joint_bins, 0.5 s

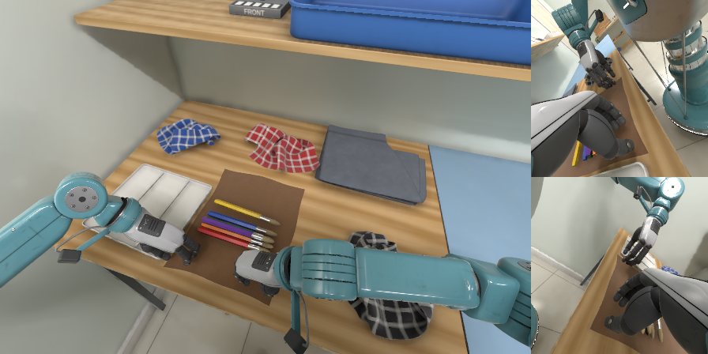R joints 57 22 -85 125 33 -69 31, 309 52 819, 0 0 -100, 38 93 0, 30, tips 15 24 125, 21 69 125, 4 69 125. L joints 9 51 -12 123 81 -79 -54, 339 236 818, 0 0 -100, -6 100 0, 30, tips 15 -25 124, 21 -69 126, 4 -69 125. Torso joints 271. Base. Head 9 49. Camera 160 12 1323, 65 10 -75, 15 -99 0

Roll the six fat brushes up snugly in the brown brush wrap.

123 129 124 124 120 134 126 79 128 128 128 128 128 128 128 128 128 126 125 123 123 122 131 123 79 128 128 128 128 128 128 128 128 128 128 128 128 128 128 128
